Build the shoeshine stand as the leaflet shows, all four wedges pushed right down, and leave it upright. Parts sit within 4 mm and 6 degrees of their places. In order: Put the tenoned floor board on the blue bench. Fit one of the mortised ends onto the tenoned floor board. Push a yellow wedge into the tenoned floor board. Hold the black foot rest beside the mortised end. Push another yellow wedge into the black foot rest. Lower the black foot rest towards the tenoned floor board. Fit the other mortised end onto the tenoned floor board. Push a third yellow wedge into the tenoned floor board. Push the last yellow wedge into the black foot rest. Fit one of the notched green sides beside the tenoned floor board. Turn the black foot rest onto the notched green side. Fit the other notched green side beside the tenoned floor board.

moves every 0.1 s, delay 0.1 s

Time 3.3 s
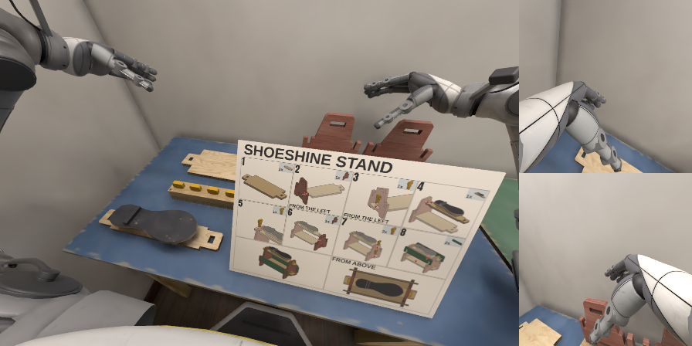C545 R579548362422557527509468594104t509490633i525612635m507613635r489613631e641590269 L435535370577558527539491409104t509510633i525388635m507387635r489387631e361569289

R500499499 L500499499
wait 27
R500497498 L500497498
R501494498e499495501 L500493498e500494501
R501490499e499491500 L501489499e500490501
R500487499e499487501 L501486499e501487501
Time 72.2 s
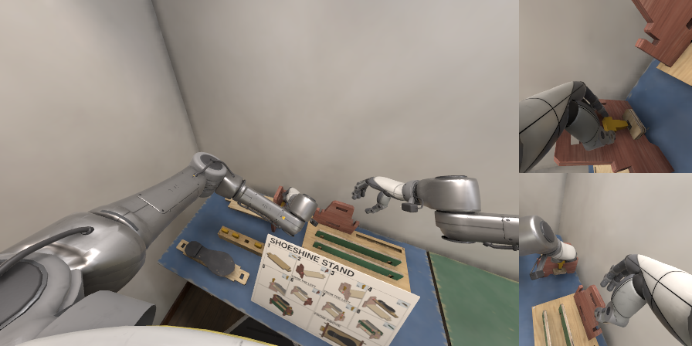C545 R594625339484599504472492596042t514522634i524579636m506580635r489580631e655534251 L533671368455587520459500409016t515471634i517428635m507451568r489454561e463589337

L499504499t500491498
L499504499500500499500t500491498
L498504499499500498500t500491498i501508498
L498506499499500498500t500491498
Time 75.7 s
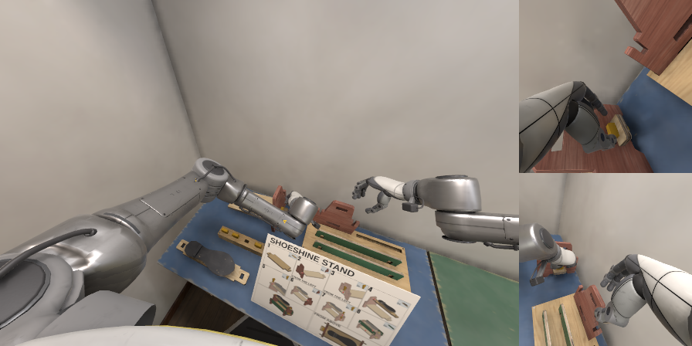C545 R594625339484599504472492596042t514522634i524579636m506580635r489580631e654533251 L537674365461591517459500409025t514478634i516420635m507453580r489456571e464592336

L489471490485498492500
L485473490484499491500
L484474490483498490500
L483475490483498490500e464486505
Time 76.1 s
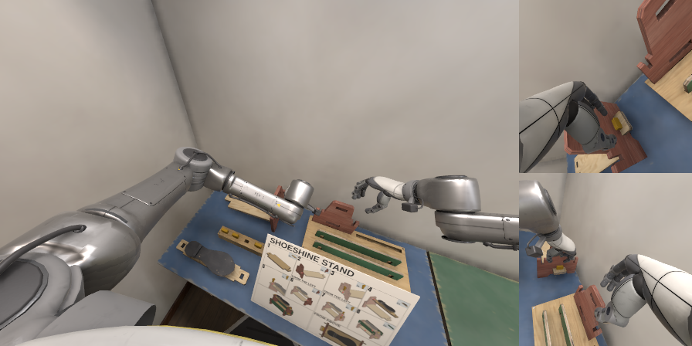C545 R594625339484599504472492596042t514522634i524579636m506580635r489580631e654533251 L535662360472596497460486409025t514478634i516420635m507453580r489456571e452585340

L482477489484498490500e463487503
L478480487485498489500e459491499
L474484484486498487500
L467490482488498486500
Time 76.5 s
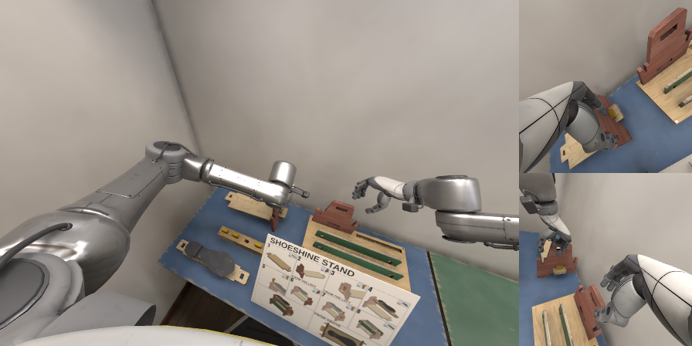C545 R594625339484599504472492596042t514522634i524579636m506580635r489580631e654533251 L528653355488596474459472413025t514478634i516420635m507453580r489456571e435580341

L460499479490497485500
L455508477493496483500
L452516475497496483500
L451521474500496485500
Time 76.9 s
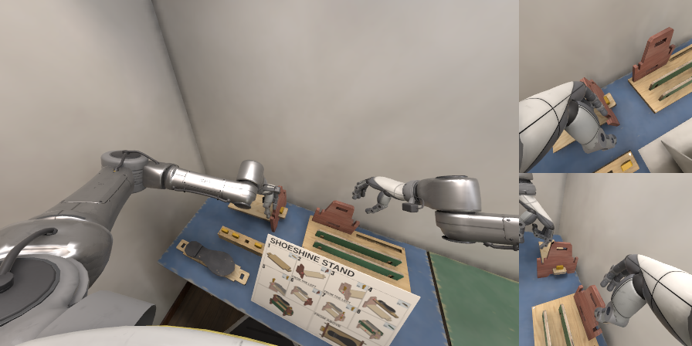C545 R594625339484599504472492596042t514522634i524579636m506580635r489580631e655534251 L514651346511592462456470415025t514478634i516420635m507453580r489456571e409584332

L452524474502496487500
L452525474504497490500
L452524474505497493500e455507447
L452522475507498497500
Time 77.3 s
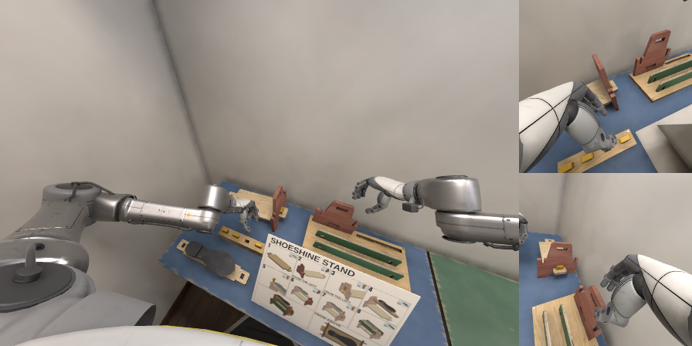C545 R594625339484599504472492596042t514522634i524579636m506580635r489580631e655534251 L495661336529589466456481412025t514478634i516420635m507453580r489456571e384592310

L452520474508499501500
L454517474509499504500
L455515475510499508500
L457513476510500511500
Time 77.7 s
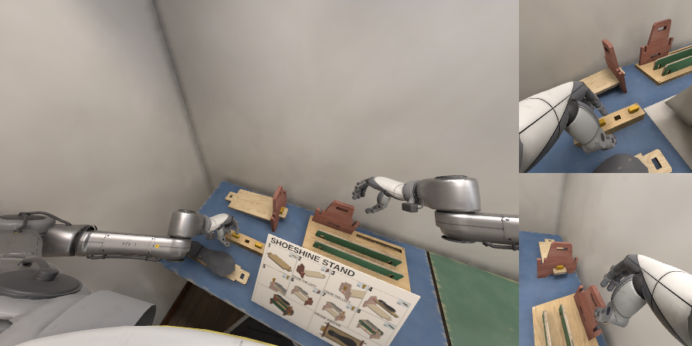C545 R594625339484599504472492596042t514522634i524579636m506580635r489580631e655534251 L475669326530593477458492410025t514478634i516420635m507453580r489456571e369592289

L460512477510500512500e485493471
L465510481509500511500
L472508484507500509500
L482506489505500506500
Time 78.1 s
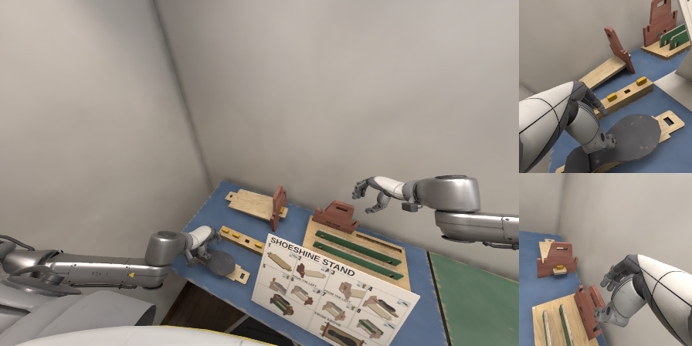C545 R595625339484599504472492596042t514522634i524579636m506580635r489580631e655534252 L458674318515599492459498409025t514478634i516420635m507453580r489456571e362589275

hold
hold
hold
L500499499
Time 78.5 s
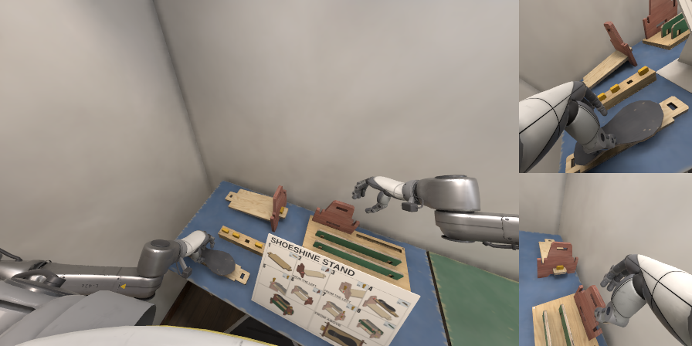C545 R595625339485599504472492596042t514522634i524579636m506580635r489580631e655534252 L453676316509599496459500409025t514478634i516420635m507453580r489456571e361589271

hold
Lt499503500i500496501m500500503
Lt498512501i502486502m499496521r500502512
Lt496521501i505477501m498474545r499495536
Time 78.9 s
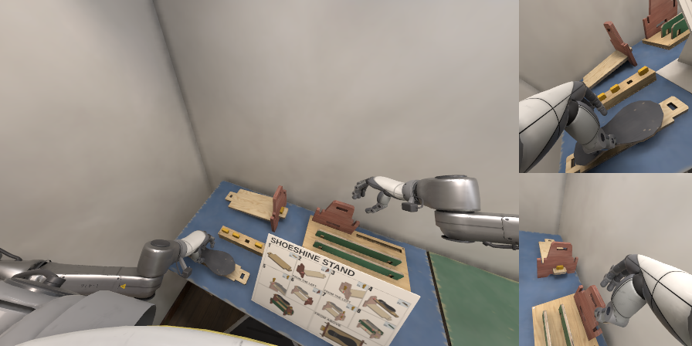C545 R594625339485599504472492596042t514522634i524579636m506580635r489580631e655534252 L453675316509599496459500409028t514480634i516417636m507453582r489456572e361589271

Lt496525500i507475499m498448549r498458557
Lt497520498i506483498m501440531r500438547
Lt498512498i504491498r500447522
Lm502481500r499467501
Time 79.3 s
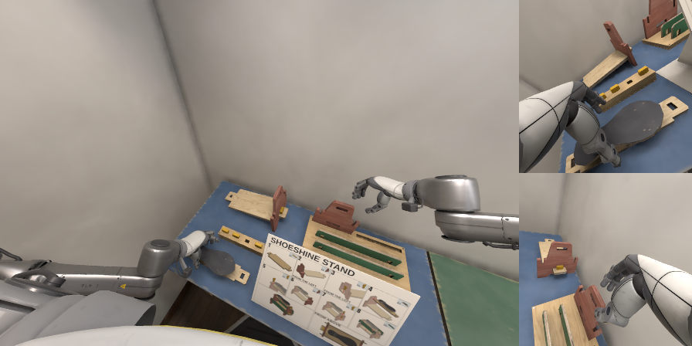C545 R595625339485599504472492596042t514522634i524579636m506580635r489580631e655534252 L453675316509599496459500409098t509507634i524389635m505398636r489410633e361589271

Lr500484498
Lm500498500
hold
hold
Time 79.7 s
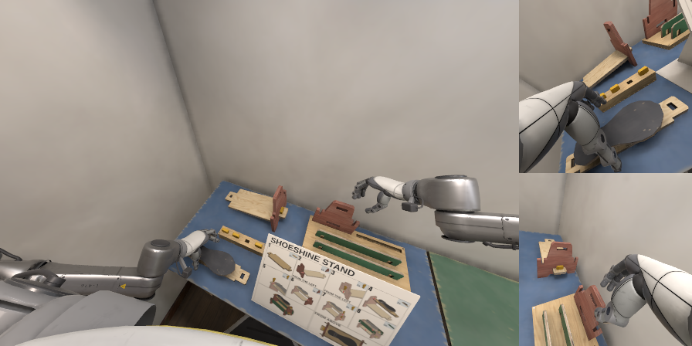C545 R595625339485599504472492596042t514522634i524579636m506580635r489580631e655534252 L453675316509599496459500409104t509510633i525390636m507387635r489387632e361589271

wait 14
L500501499t500498500m500501500
L499506499t501494501i500501500m500504500r500504500
L499512499t501491501i500505500m500508500r500507500
L500517499t501494500i500507499m500510500r500510500
L500520499t501496500i500504498m500505500r500509500
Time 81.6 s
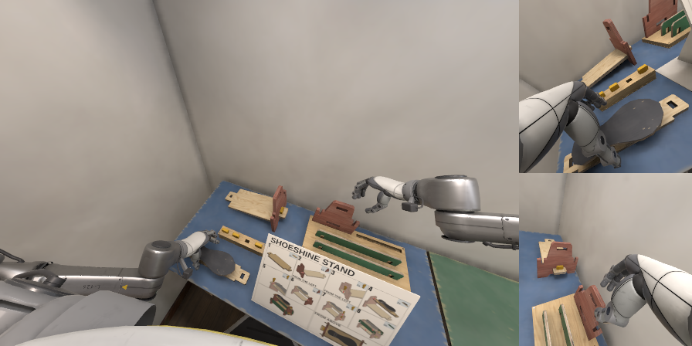C545 R594625339485599504472492596042t514522634i524579636m506580635r489580631e655534252 L453678316509599496459500409095t510505634i524395637m506391635r489391632e361591270

L500521499t501496500i500503498m500505500r500504500
L499522499t500495500i500495499r500503500
L500523499t501487501i500500501m500506500e507514498
L499522499t500499500i500501500m500501500
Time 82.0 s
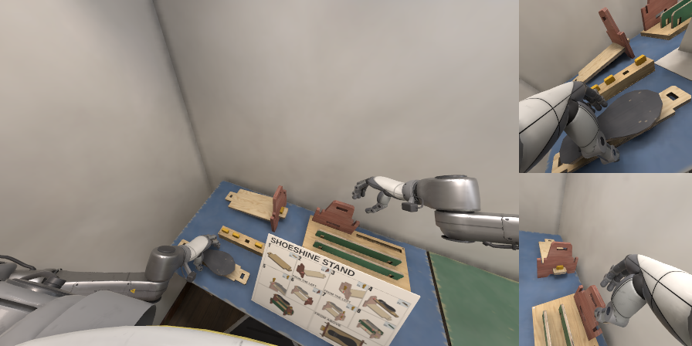C545 R595625339485599504472492596042t514522634i524579636m506580635r489580631e655534252 L453688316509599496459500409084t511499634i524398635m506399635r489399632e364597268

L500518500i500504500
L500514499
L499507499
L500502499
